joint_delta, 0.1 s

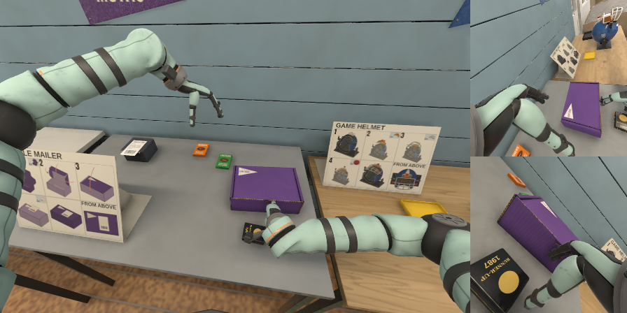R joints 67 37 -86 117 50 -107 136, 440 -46 48, 14 0 -99, 99 0 14, 78, tips 13 -6 104, 18 84 106, 3 84 106. L joints 98 64 -73 77 144 -80 24, 569 169 350, -28 -21 -94, -77 63 9, 81, tips 13 10 103, 18 -88 105, 3 -89 106. Torso joints 246. Base. Head 9 35. Camera 146 15 598, 73 13 -67, 16 -99 -2

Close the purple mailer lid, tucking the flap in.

R506494508480506517484503t500499500i500501500m500502500 L500501500501500500500500t500500500i500499500m501500499
